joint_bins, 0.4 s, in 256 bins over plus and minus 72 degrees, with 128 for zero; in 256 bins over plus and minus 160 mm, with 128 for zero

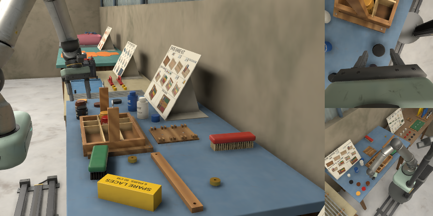R joints -38 30 23 114 -31 54 149, 319 324 93, 11 -28 -96, -93 -38 1, 65. Torso joints 517. Base. Camera 286 -1065 441, 26 92 -28, 96 -27 0

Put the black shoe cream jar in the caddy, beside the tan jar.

127 131 127 128 126 125 130 150 128 128 128 128
